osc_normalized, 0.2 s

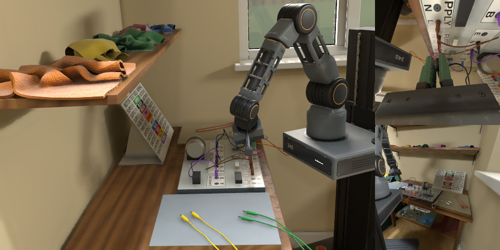R 383 6 159, -31 -41 -86, 93 -33 -18, 10. Base. Camera 1025 1191 676, -32 -90 -31, -93 35 -6

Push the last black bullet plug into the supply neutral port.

[0.017, 0.138, -0.144, -0.116, -0.083, -0.086, 0.99, 0.000, 0.000, 0.000]
